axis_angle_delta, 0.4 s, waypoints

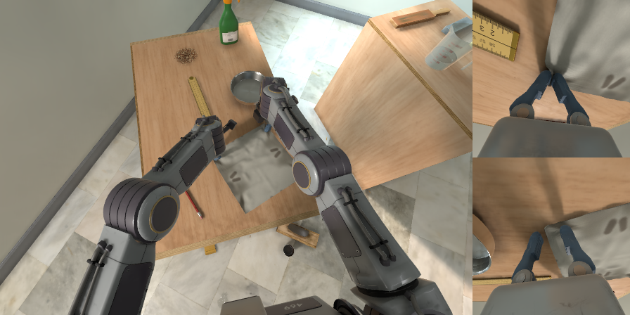R 559 -178 887, 0 0 -100, -93 -36 0, 28. L 479 10 874, 0 0 -100, -93 -37 0, 1. Base. Camera 215 -11 1504, 36 -7 -93, -19 -98 0

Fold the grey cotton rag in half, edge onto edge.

right position: 0.1 0.2 -1.5; rotation: 0.65 -0.66 0.37 0.2
left position: -0.1 0.1 -0.3; rotation: 0.95 -0.24 0.19 0.1; gripper: 0.0
base: 0.0 0.0 0.0
